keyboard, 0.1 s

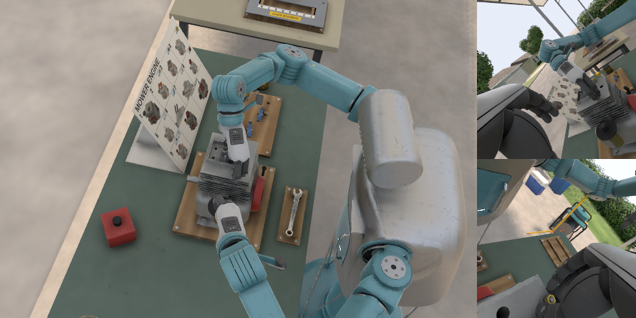R 97 1150 802, 0 100 0, 21 0 -98, 22, tips 19 29 124, 21 65 125, 4 65 126. L 63 1041 565, -8 94 33, 22 34 -91, 82, tips 15 2 125, 21 -96 126, 4 -96 125. Base. Camera 2169, 7 81 58, 100 -9 0

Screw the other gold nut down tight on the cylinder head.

R> w1 q12
